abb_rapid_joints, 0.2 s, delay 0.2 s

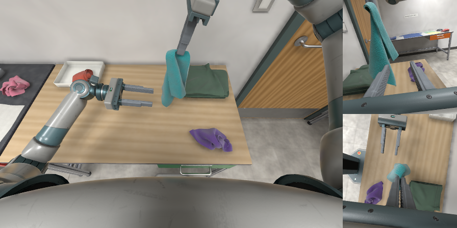R joints 92 27 -69 108 101 -96 -6, 538 -31 1216, 0 25 -97, 100 -1 0, 4. L joints 15 39 -21 114 112 -63 -63, 475 90 1038, 0 -99 -17, -100 0 0, 57. Torso joints 802. Base. Head 0 60. Camera 122 1 1510, 50 0 -87, 0 -100 0
T_ROB_R: MoveAbsJ [92.4,26.8,-68.7,108.3,100.7,-95.7,-5.8], vmax, fine, tool0;
T_ROB_R: g_MoveTo 4.3;
T_ROB_L: MoveAbsJ [14.7,39.2,-20.9,114.3,112.4,-63.4,-63.0], vmax, fine, tool0;
T_ROB_L: g_MoveTo 57.2;
Set_torso [801.9];
Set_base [0.0,0.0,0.0];
Set_head [0.1,59.9];

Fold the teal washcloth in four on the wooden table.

T_ROB_R: MoveAbsJ [92.4,26.8,-68.7,108.3,100.8,-95.7,-6.0], vmax, fine, tool0;
T_ROB_R: g_MoveTo 0.0;
Set_base [-0.1,0.1,0.0];
